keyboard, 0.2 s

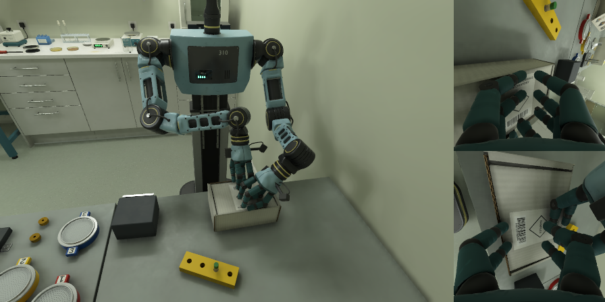R 71 558 561, 8 91 -41, 18 -42 -89, 52, tips 18 -39 129, 19 29 131, -19 29 131, -19 -38 129. L 82 564 482, -65 74 -20, -71 -68 -20, 11, tips 18 15 131, 19 -12 130, -19 -12 130, -19 15 131. Base. Camera 1469, 2 60 80, 100 -4 0

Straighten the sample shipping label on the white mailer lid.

R> x52 thumb 0 26 -7 index 0 -28 -15 middle 0 -29 -15 ring 0 36 -14 L> z22 index 0 -2 -1 middle 0 -1 0
